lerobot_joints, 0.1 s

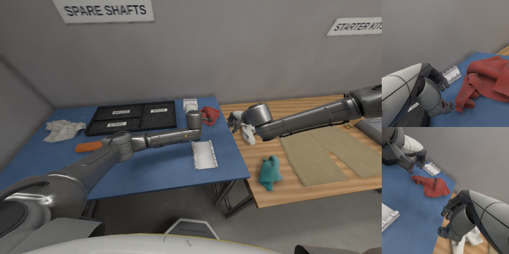R joints 90 60 -122 119 23 -43 107, 623 -183 92, 0 0 -100, 98 21 0, 26, tips 15 30 134, 25 72 135, 7 72 135, -12 72 132. L joints 49 23 -67 88 -7 -80 89, 736 49 61, 37 8 -93, -90 -19 -38, 36, tips 14 -24 134, 25 -76 135, 7 -77 136, -11 -77 131. Torso joints 833. Base. Head 5 48. Camera 135 6 630, 66 6 -75, 9 -100 0
{"right_j1.pos": 90.1, "right_j2.pos": 60.0, "right_j3.pos": -122.1, "right_j4.pos": 118.9, "right_j5.pos": 22.6, "right_j6.pos": -42.7, "right_j7.pos": 106.7, "right_grip.pos": 25, "right_thumb_x.pos": 15.1, "right_thumb_y.pos": 29.6, "right_thumb_z.pos": 134.1, "right_index_x.pos": 24.5, "right_index_y.pos": 72.1, "right_index_z.pos": 134.9, "right_middle_x.pos": 6.6, "right_middle_y.pos": 72.2, "right_middle_z.pos": 135.2, "right_ring_x.pos": -11.6, "right_ring_y.pos": 72.0, "right_ring_z.pos": 131.6, "left_j1.pos": 48.6, "left_j2.pos": 22.9, "left_j3.pos": -67.0, "left_j4.pos": 88.0, "left_j5.pos": -6.5, "left_j6.pos": -80.5, "left_j7.pos": 89.2, "left_grip.pos": 35, "left_thumb_x.pos": 14.3, "left_thumb_y.pos": -24.3, "left_thumb_z.pos": 133.9, "left_index_x.pos": 25.2, "left_index_y.pos": -76.3, "left_index_z.pos": 134.9, "left_middle_x.pos": 6.6, "left_middle_y.pos": -77.0, "left_middle_z.pos": 135.8, "left_ring_x.pos": -11.4, "left_ring_y.pos": -77.3, "left_ring_z.pos": 131.0, "t1.pos": 833.0, "forward.pos": 0.0, "left.pos": 0.0, "turn_left.pos": 0.0, "pan.pos": 5.0, "tilt.pos": 48.0}

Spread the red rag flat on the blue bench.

{"right_j1.pos": 90.1, "right_j2.pos": 60.0, "right_j3.pos": -122.1, "right_j4.pos": 118.9, "right_j5.pos": 22.6, "right_j6.pos": -42.7, "right_j7.pos": 106.7, "right_grip.pos": 25, "right_thumb_x.pos": 15.4, "right_thumb_y.pos": 29.1, "right_thumb_z.pos": 134.2, "right_index_x.pos": 24.6, "right_index_y.pos": 72.4, "right_index_z.pos": 134.8, "right_middle_x.pos": 6.6, "right_middle_y.pos": 72.2, "right_middle_z.pos": 135.3, "right_ring_x.pos": -11.5, "right_ring_y.pos": 72.0, "right_ring_z.pos": 131.5, "left_j1.pos": 48.3, "left_j2.pos": 22.2, "left_j3.pos": -67.8, "left_j4.pos": 85.9, "left_j5.pos": -8.5, "left_j6.pos": -79.0, "left_j7.pos": 90.4, "left_grip.pos": 35, "left_thumb_x.pos": 14.1, "left_thumb_y.pos": -24.2, "left_thumb_z.pos": 133.8, "left_index_x.pos": 25.3, "left_index_y.pos": -76.4, "left_index_z.pos": 134.9, "left_middle_x.pos": 6.6, "left_middle_y.pos": -76.9, "left_middle_z.pos": 135.8, "left_ring_x.pos": -11.3, "left_ring_y.pos": -77.2, "left_ring_z.pos": 131.2, "t1.pos": 832.9, "forward.pos": 0.0, "left.pos": 0.0, "turn_left.pos": 0.0, "pan.pos": 5.0, "tilt.pos": 48.0}
